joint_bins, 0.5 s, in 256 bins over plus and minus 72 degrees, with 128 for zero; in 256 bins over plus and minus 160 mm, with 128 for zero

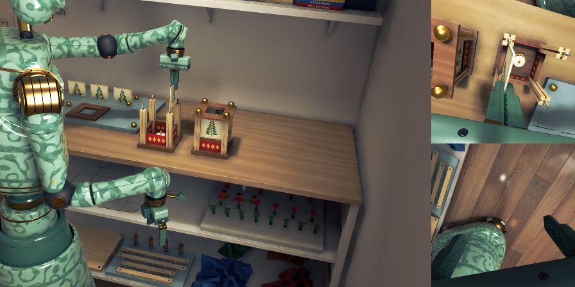R joints 6 -1 11 102 136 123 126, 371 -297 681, 0 0 -100, 0 -100 0, 110. L joints 91 11 -62 60 127 -138 -31, 592 93 1036, -4 -6 -100, -78 63 -1, 1. Torso joints 306. Base. Camera -17 -1366 1625, 43 77 -47, 89 -46 6

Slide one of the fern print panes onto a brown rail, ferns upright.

128 128 128 128 128 128 128 255 125 127 132 127 124 127 127 0 128 128 128 128
